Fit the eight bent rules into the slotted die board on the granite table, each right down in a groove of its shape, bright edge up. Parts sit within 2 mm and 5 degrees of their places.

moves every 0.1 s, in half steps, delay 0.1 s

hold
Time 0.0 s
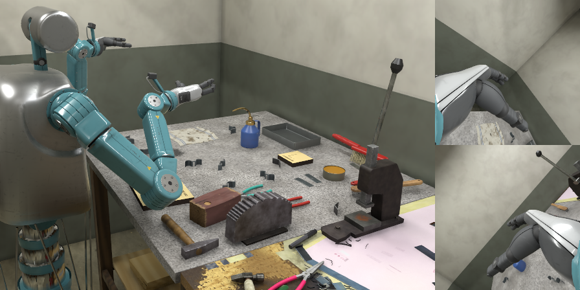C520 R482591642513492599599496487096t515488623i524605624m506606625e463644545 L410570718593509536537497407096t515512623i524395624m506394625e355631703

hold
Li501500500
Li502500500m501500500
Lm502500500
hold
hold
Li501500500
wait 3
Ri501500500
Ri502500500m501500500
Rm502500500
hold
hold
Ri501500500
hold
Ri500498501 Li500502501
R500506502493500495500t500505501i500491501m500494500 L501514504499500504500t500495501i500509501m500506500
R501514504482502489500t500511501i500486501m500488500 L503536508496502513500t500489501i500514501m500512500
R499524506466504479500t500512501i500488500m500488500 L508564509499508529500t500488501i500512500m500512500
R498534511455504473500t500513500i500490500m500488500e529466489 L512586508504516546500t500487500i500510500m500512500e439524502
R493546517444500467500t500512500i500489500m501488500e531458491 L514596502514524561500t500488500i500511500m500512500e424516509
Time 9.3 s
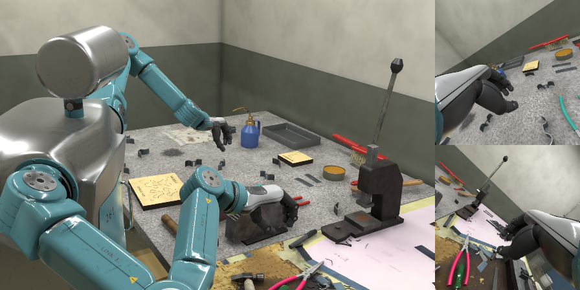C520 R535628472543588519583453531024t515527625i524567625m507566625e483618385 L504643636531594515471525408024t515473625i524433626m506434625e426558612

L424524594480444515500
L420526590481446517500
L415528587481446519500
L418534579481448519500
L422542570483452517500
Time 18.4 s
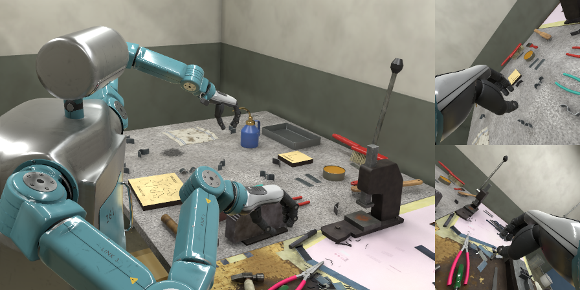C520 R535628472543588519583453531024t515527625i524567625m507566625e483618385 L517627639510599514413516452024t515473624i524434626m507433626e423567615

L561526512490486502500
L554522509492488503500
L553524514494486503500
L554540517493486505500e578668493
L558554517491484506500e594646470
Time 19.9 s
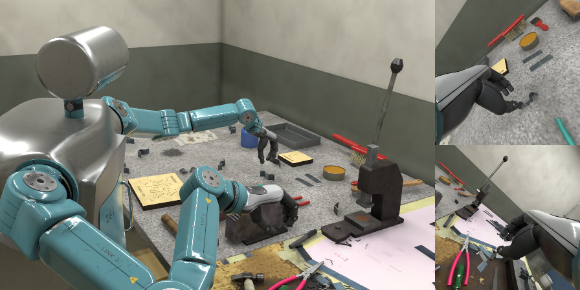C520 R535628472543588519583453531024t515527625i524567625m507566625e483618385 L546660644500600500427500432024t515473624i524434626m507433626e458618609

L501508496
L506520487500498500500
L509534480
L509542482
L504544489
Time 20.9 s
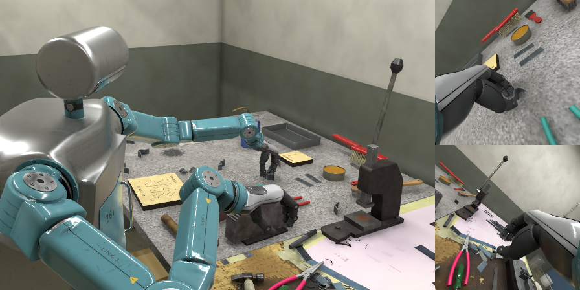C520 R535628472543588519583453531024t515527625i524567625m507566625e483618385 L547672641500600500428500431012t515467624i524440626m507439626e459623606

Lt500496500i500507499m500506499
Lt500495500i500507500m500506500
Lt500498499i499501500m500501500
Lt500493497i499502498m499501498
Lt501491497i498503497m499502498
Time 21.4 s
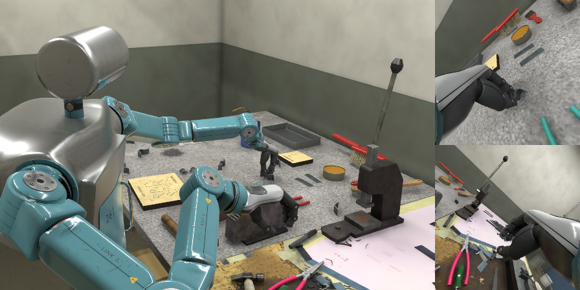C520 R535628472543588519583453531024t515527625i524567625m507566625e483618385 L547671641500600500428500431005t515465624i524446627m507443626e459623606

Lm499503498
L500498500t501491498i500503499m500506498
L500492500t500492498i500504499
L500482500
L500472500
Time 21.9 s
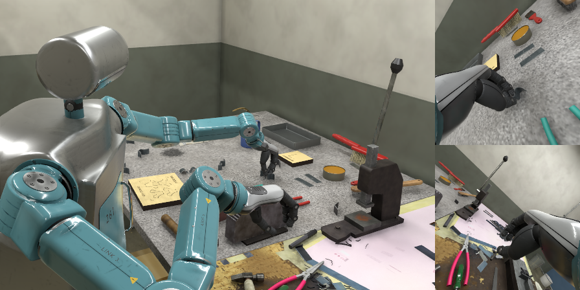C520 R535628472543588519583453531024t515527625i524567625m507566625e483618385 L547670641500600500428500431004t516464624i524446625m507443625e458623606

L500470500
hold
hold
hold
L489480498502500498500
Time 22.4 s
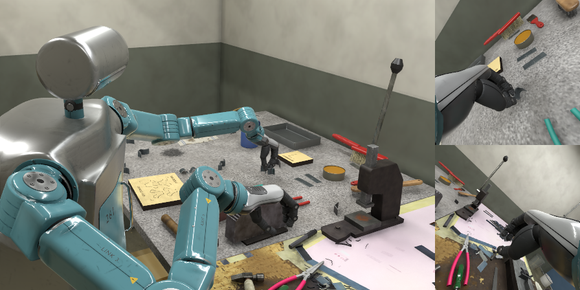C520 R535628472543588519583453531024t515527625i524567625m507566625e483618385 L547666641500600500428500431004t516464624i524446625m507444625e458621607

L475462496505502493500
L448458492512504488500e413446551
L429470485518508485500e388394561
L419480477520510487500e403334551
Re500498500 L416488471516512489500e439310522
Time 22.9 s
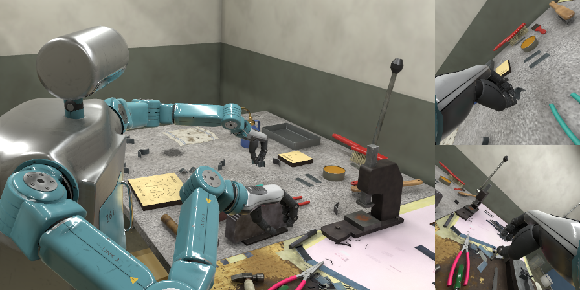C520 R535628472543588519583453531024t515527625i524567625m507566625e483618385 L535658638511599513425517436004t516464624i524447625m507444625e439601619

L405494475513510494500e459330499
L397496468512512498500e463366484
L386494472511512502500e450396478
L380496473508512509500e447414474
L380498475502512514500e448422470
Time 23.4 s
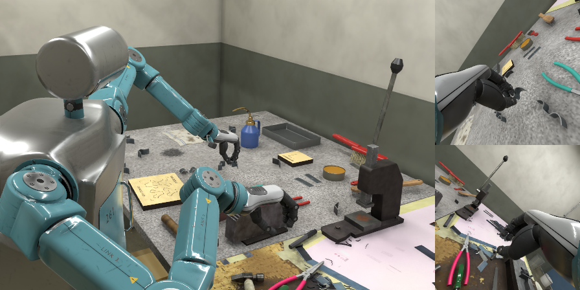C520 R535628472543588519583453531024t515527625i524567625m507566625e483618385 L507656632514596522419524447003t516464624i524447625m507444625e427567616

L383500477497512519500e454426465
L383502477492512526500
L385504477485512529500
L387506478475510531500
L393510481469510532500
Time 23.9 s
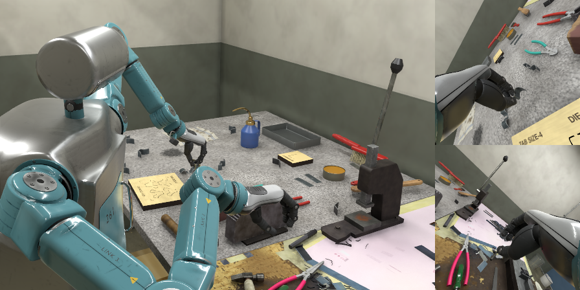C520 R535628472543588519583453531024t515527625i524567625m507566625e483618385 L476657625495599512411501455003t516464624i524447625m507444625e416550606

L402516484464510530500
L425526490469508523500
L451532496478504514500
L475526498489502506500t499492498i500502500m499505498
hold
